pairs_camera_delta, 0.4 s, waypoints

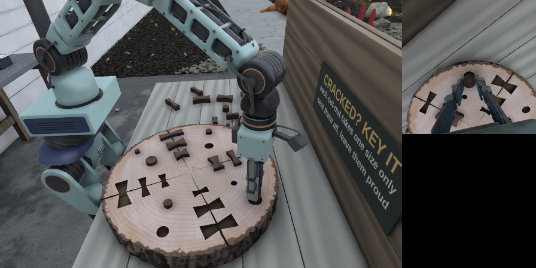R 127 123 600, 8 80 59, -41 57 -72, 32. Base. Camera 574, -8 -80 -59

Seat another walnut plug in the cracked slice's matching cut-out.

position x=+1 y=+1 z=-1 rotation rx=+0.1 ry=+0.1 rz=-0.2 grip=-9 | base forward=+0 left=+0 turn_left=+0.0
